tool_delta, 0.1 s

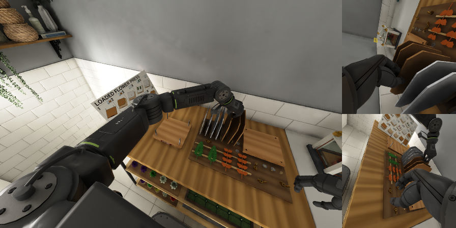R 412 416 83, 0 100 0, -52 0 85, 30, tips 13 18 105, 19 61 105, 5 60 106, -9 34 55, -18 33 50. L 316 410 432, 21 87 44, -90 0 43, 0, tips 13 -33 105, 21 -44 106, 5 -45 105, -8 -34 49, -18 -33 44. Base. Head 26 43. Camera 1401, 0 68 73, 100 0 0

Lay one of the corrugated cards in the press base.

R500500500500500500501t500500500i500500500r500500500l500500500 L486499476t502479490i496511495m500508496r500499499l500499499 B500500500
